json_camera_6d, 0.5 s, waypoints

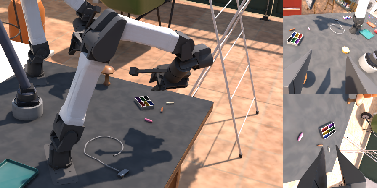R 36 -28 1537, -24 29 93, -20 -95 25, 26. L -173 -171 1713, 29 73 -62, -90 1 -43, 75. Camera 820, 7 -88 -46
{"right": {"position": [0.036, -0.028, 1.537], "rotation": [-0.951, 0.128, -0.282, -0.201, -0.947, 0.249], "gripper": 0.026}, "left": {"position": [-0.173, -0.171, 1.713], "rotation": [0.307, -0.682, -0.663, -0.905, 0.007, -0.426], "gripper": 0.075}}

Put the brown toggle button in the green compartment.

{"right": {"position": [0.062, -0.015, 1.580], "rotation": [-0.713, 0.555, -0.429, -0.679, -0.700, 0.222], "gripper": 0.026}, "left": {"position": [-0.173, -0.171, 1.713], "rotation": [0.307, -0.682, -0.663, -0.905, 0.007, -0.426], "gripper": 0.075}}
